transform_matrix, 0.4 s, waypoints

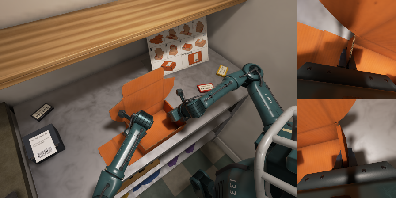R 477 -100 29, 52 -7 -85, -12 -99 0, 13. L 521 115 18, 31 3 -95, 5 -100 -2, 3. Base. Camera 218 325 751, 44 -44 -79, -67 -74 4
right matrix: 0.842 -0.123 0.525 0.477 -0.103 -0.992 -0.067 -0.100 0.529 0.002 -0.849 0.029; gripper: 0.013
left matrix: 0.948 0.050 0.314 0.521 0.043 -0.999 0.030 0.115 0.315 -0.015 -0.949 0.018; gripper: 0.003
base: 0.000 0.000 0.000

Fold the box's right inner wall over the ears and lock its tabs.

right matrix: 0.838 -0.123 0.531 0.476 -0.098 -0.992 -0.075 -0.099 0.536 0.011 -0.844 0.016; gripper: 0.012
left matrix: 0.948 0.052 0.314 0.521 0.045 -0.999 0.028 0.115 0.315 -0.012 -0.949 0.017; gripper: 0.005
